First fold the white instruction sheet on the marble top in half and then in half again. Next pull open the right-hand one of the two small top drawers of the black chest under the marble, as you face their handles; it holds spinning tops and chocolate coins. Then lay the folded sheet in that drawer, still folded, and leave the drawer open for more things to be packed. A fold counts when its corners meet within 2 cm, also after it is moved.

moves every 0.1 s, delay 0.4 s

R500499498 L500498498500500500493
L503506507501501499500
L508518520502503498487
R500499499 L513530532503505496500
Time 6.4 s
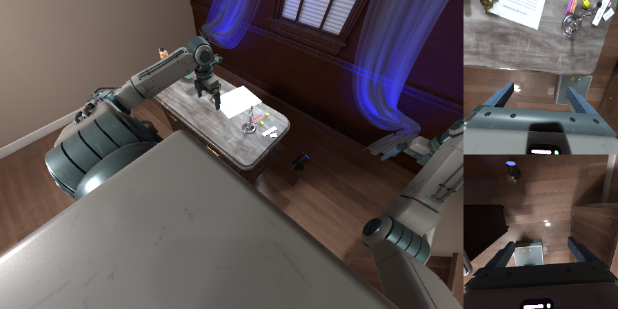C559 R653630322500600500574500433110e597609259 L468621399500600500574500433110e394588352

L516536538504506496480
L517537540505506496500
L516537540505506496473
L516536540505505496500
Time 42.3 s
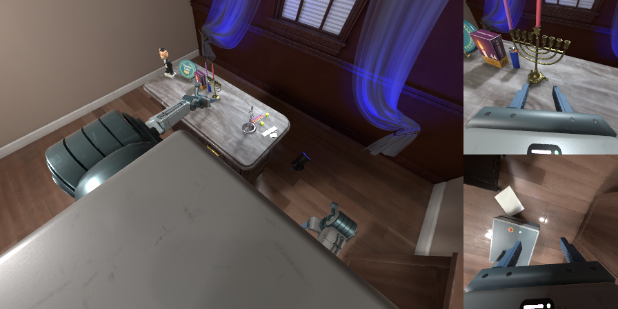C559 R590698274500600500594500465079e528645208 L461666459539551577589500455048e403614337

L527477445488509506500
L530481445488509506500
L533484445487508505500
L537489447487507505500
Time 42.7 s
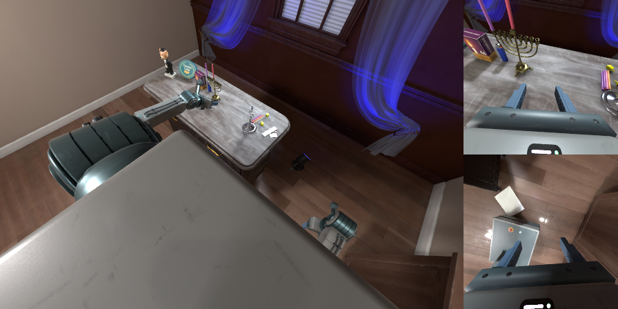C559 R590698274500600500594500465079e528645208 L466658444541561568585501448059e390602336

L540492448487507504500
L542496450487507504500
L543498451487506504500
L544499451488506504500
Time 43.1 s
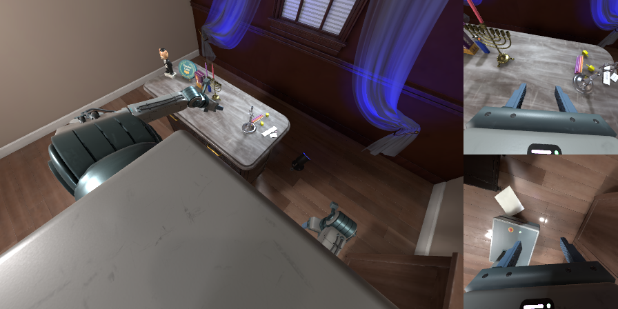C559 R590698274500600500594500465079e528645208 L476650424542573553579499439058e385595337

L544499451488506504500
L544499451488506504500
L544499451488506504500
L544500452488506504500
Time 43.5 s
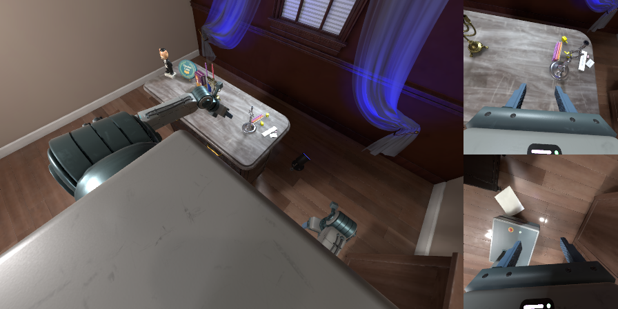C559 R590698274500600500594500465079e528645208 L490649407542582538575493434058e393607334

L544500452488506504503
L545502453488506503500
L545504453488505503507
L546506454488505502500
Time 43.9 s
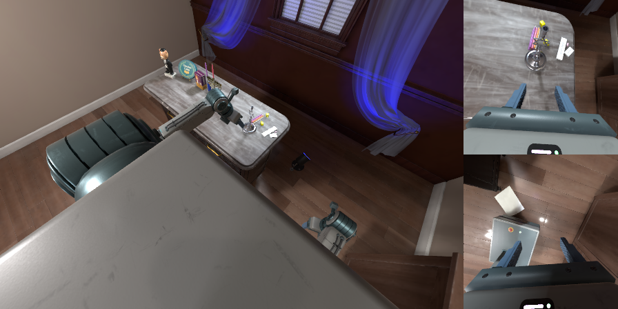C559 R590698274500600500594500465079e527645209 L505649391540589524571487430058e411625329

L546507455488505502510
L547508457489505502500
L547510457489505502505
L547511458489505501500
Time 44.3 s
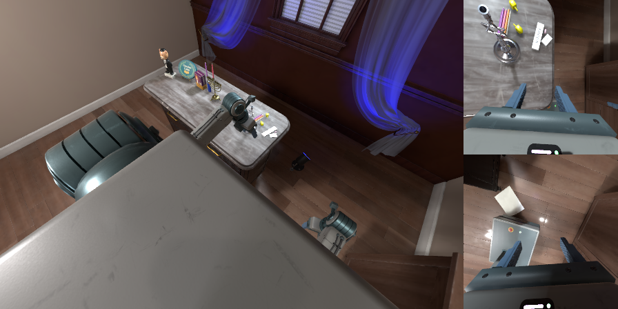C559 R589698274500600500594500465079e527645209 L520650376538592508566479428059e435638320

L547512458489505501504
L546514459489505501500
L545517460489505501503
L542524463489505501500
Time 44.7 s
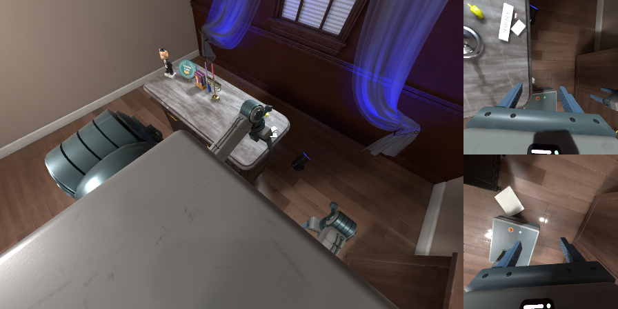C559 R589698274500600500594500465079e527645209 L536654362536593494563471428074e459644308

L538530466490504501500
L532539472494503501500
L526547477498502501500
L519553484501502501500
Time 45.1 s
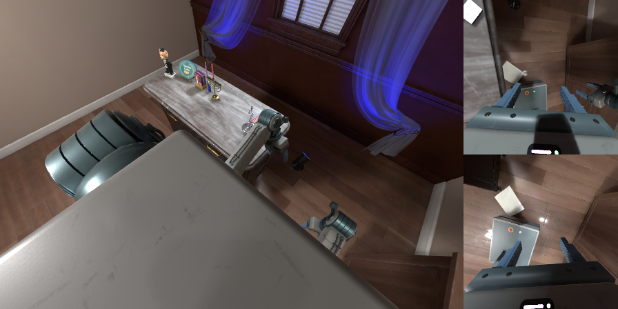C559 R589698275500600500594500465079e527645209 L550658350534592481559463428081e478643297

L514557488502501501500
L510558492502501501500
L508559494502501501500
L508559495502501501500
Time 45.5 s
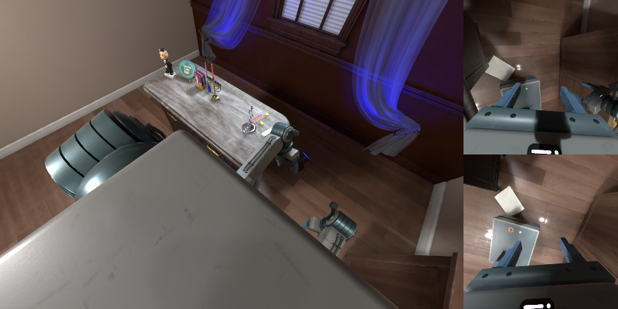C559 R589698275500600500594500465079e527645209 L563671338531590470557457430081e487642290

L508560495503501501500
L508560495
L507558494502501501500
L504541495
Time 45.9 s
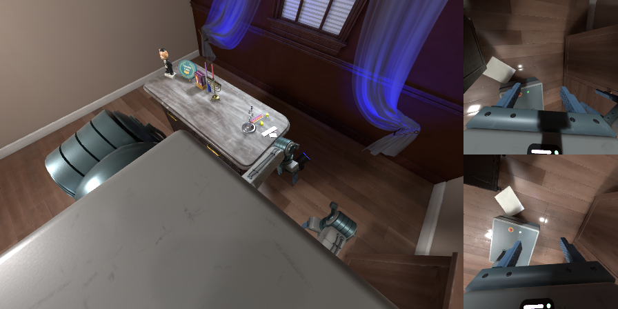C559 R589698275500600500594500465079e527645209 L568691335529591471556459428081e488641287

L502521498
hold
hold
hold
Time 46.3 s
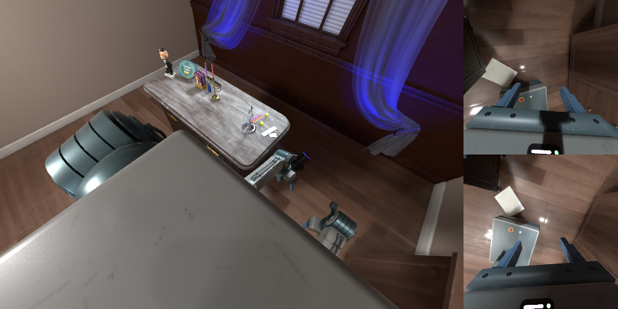C559 R589698275500600500594500465079e527645209 L571712334528592473556461426081e490640290

hold
hold
hold
L499500500
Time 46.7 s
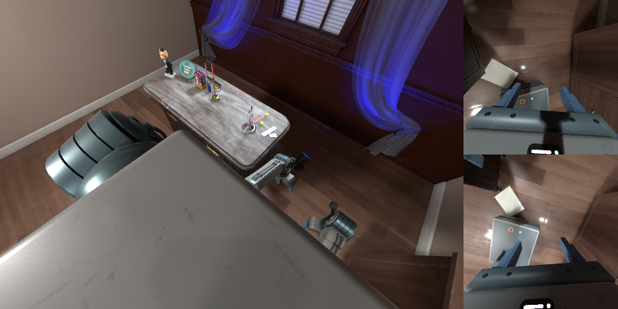C559 R589698274500600500594500465079e527645209 L572718333527592473556462426081e491640291

L499500501
hold
L499499500
hold
hold
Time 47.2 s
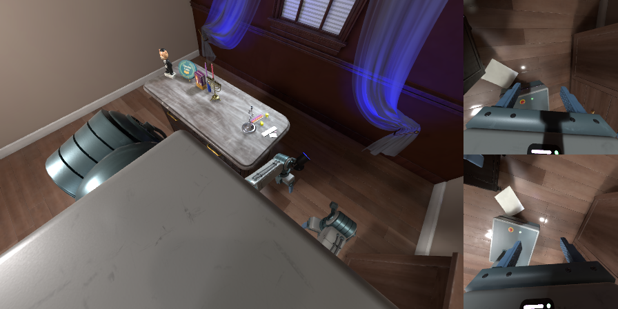C559 R589698275500600500594500465079e527645209 L572718333527592473556462426081e491640291

hold
R499501499 L499501500
R499504499e501505501 L499505500e500505500
R499509499e501510501 L499509500e500510500
R500513500e501515501 L499513499e500515499
R500516500e501518501 L500516499e500518500
R500520500e501522501 L500520499e501522500
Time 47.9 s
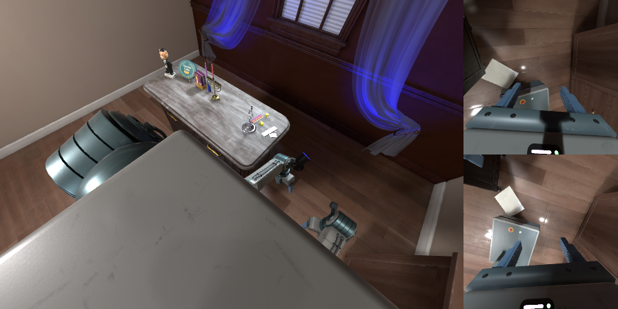C559 R589698275500600500594500465079e527645209 L572718333527592473556462426081e491640292

R499524500e501525501 L500524500e501525500
R499528500e501527500 L499528500e501527501
R499531500e501528500 L499531500e501527502
R499532499e501528500 L499531500e501527502
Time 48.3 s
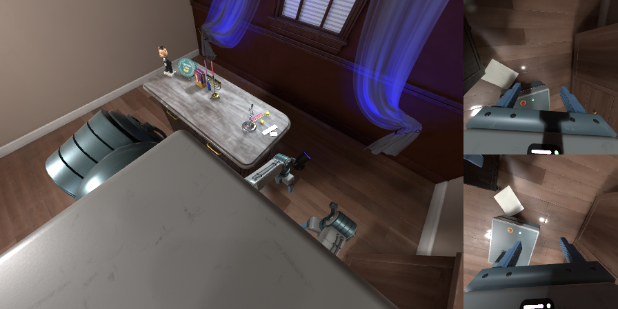C559 R589698274500600500594500465079e527646209 L572719333527592473556462426081e491641292

R500530499e501528500 L500530500e501527502
R500527499e501528500 L500527500e501527501
R500526500e501527501 L500526500e500527500
R499525500e501527501 L499525500e500527500
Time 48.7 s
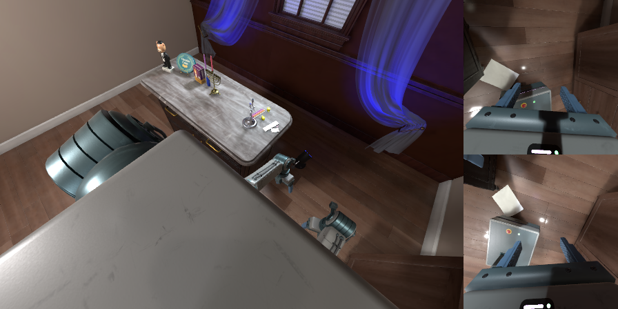C559 R589699275500600500594500465079e527645209 L572719333527592473556462426081e491640292

R499526500e501527501 L499526499e500527500
R499526499e501527500 L499526499e500527500
R499526499e501527500 L500525499e500527500
R499526499e501527500 L500526500e501527500
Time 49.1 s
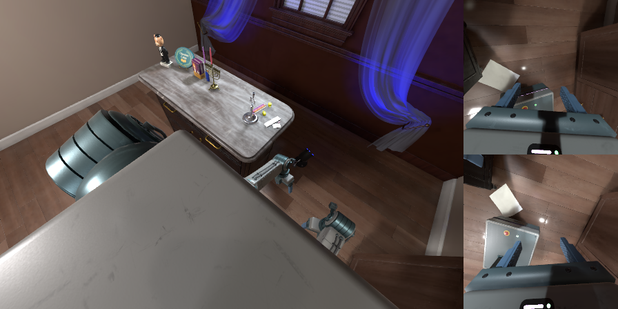C559 R589700275500600500594500465079e527645209 L572720333527592473556462426081e492640293

R500527500e501527501 L500527500e501527501
R500526500e501527501 L499526500e500527500
R500525500e501527501 L499525500e500527500
R499526500e501527500 L499526500e500527500
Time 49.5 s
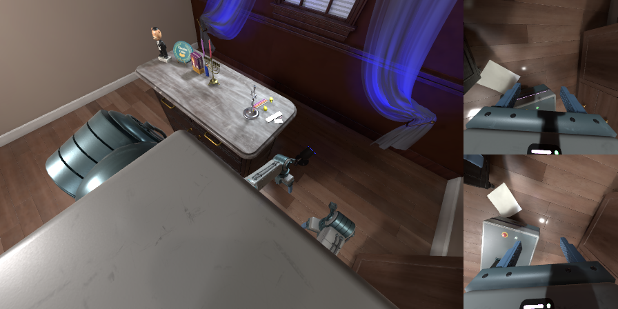C559 R589700274500600500594500465079e527645209 L572720333527592473556462426081e491640292

R499526499e500527500 L500526500e501527500
R499526499e500527500 L500525500e501527500
R500526499e501527500 L500526500e501527500
R500526500e501527501 L500526499e500527500
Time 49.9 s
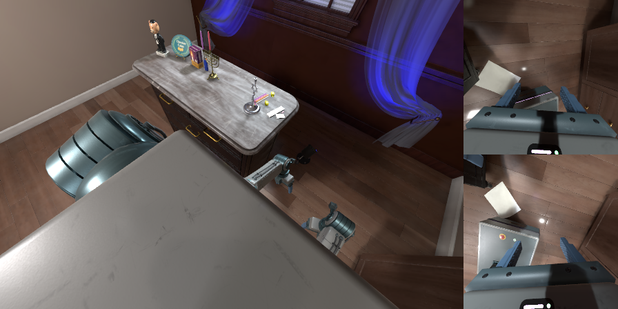C559 R589700275500600500594500465079e527647209 L572720333527592473556462426081e491641292

R500525500e501527501 L499526499e500527499
R499526500e501527501 L499526500e500527500
R499525500e500527501 L499525500e500527500
R499527500e500527500 L500526500e501527500
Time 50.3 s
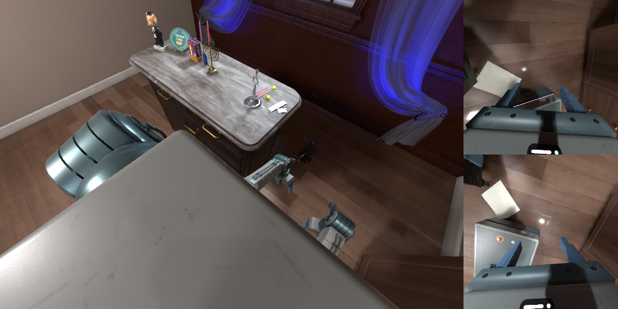C559 R589700275500600500594500465079e527647209 L572720334527592473556462426081e492641293

R500527500e501527500 L500526500e501527500
R500526499e501527500 L500526500e501527500
R500525499e501527500 L500526500e500527500
R499525499e500527500 L500525500e500527500
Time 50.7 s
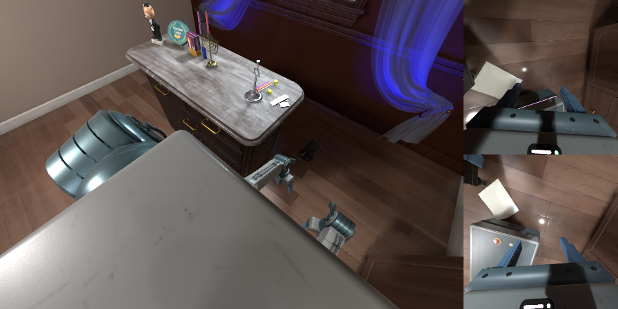C559 R589700275500600500594500465079e527645209 L572720333527592473556462426081e492640293

R499527500e501527500 L499527499e500527500
R499527500e501527501 L499526499e500527500
R500527500e501527501 L499527499e500527500
R500526500e501527500 L500526500e500527500
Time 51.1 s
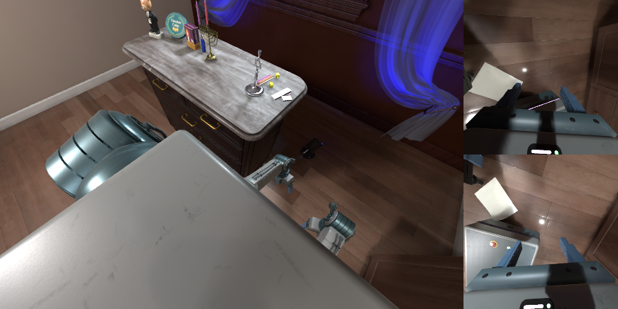C559 R589700275500600500594500465079e527647209 L572720333527592473556462426081e492641293

R500525500e501527500 L500525500e500527500
R500525500e501527500 L500525500e500527500
R500526500e500527500 L500526500e500527500
R499526499e500527500 L500526500e500527500
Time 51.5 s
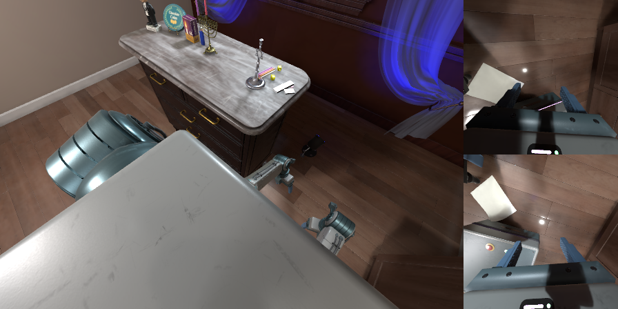C559 R589700275500600500594500465079e527645209 L572720333527592473556462426081e492640293

R499525499e500527500 L500525500e500527500
R499522499e500527501 L500522500e500527498
R500519500e500526501 L499519500e499527497
R500515500e500521501 L499515500e499521498
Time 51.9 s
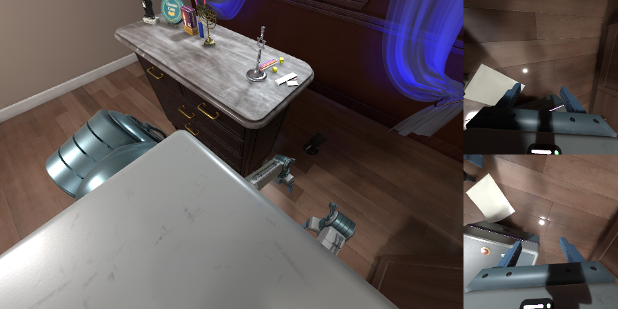C559 R589700275500600500594500465079e527645209 L572720333527592473556462426081e492640293

R500511500e501514501 L500510500e500514499
Re501507501 L500506499e500507500
hold
hold
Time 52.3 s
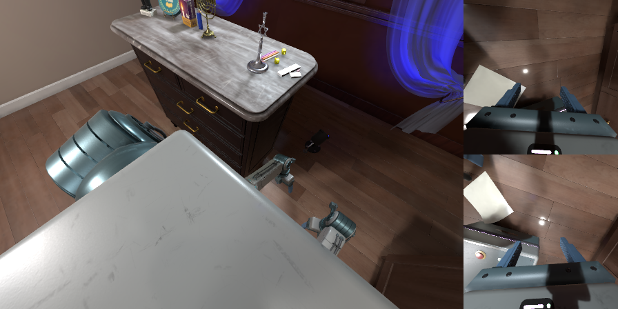C559 R589699274500600500594500465079e527645209 L572719333527592473556462426081e492640292

hold
R500500500
R500503500 L500502500
R500507500e501508500 L500507500e500508500
